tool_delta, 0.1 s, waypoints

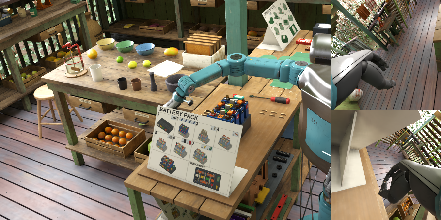R -109 1050 1617, 0 100 0, -100 0 -9, 2, tips 18 34 106, 19 57 108, 7 44 63. L 402 841 852, 0 100 0, 93 0 37, 43, tips 15 -18 125, 21 -76 126, 5 -76 126. Base. Camera 2036, -6 51 86, 99 12 0

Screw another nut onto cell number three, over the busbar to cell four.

R500500501500500500499t500505498i501494497m500500500 L500500500500500501499t500500500i500500500 B460469404
